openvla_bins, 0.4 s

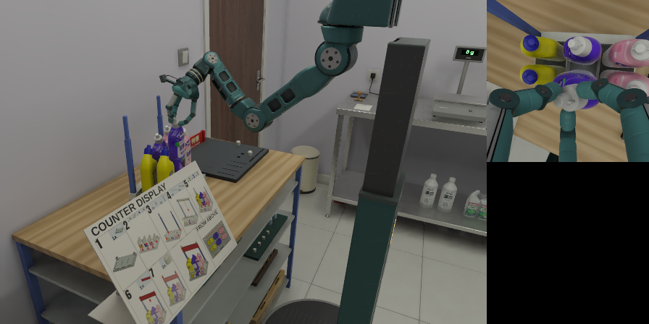R -246 -153 1316, -39 88 27, 53 -2 84, 23, tips 0 -17 152, 17 10 151, -20 11 152. Base. Camera 718, 2 -91 -41

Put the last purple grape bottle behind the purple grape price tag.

123 161 144 128 128 128 14 128 128 129 128 128 129 128 128 128 128 128 128
